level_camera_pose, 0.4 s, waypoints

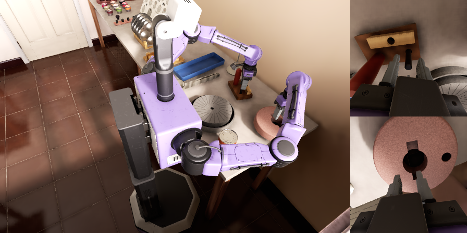R 507 760 676, 0 100 0, 98 0 21, 33. L 396 795 946, 0 100 0, -18 0 -98, 38. Base. Camera 886, 0 75 66, 100 0 0
R627690419500600500598500521033 L599699486500600500482500402038 B500500500

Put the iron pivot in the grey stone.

L599700486500600500482500402038
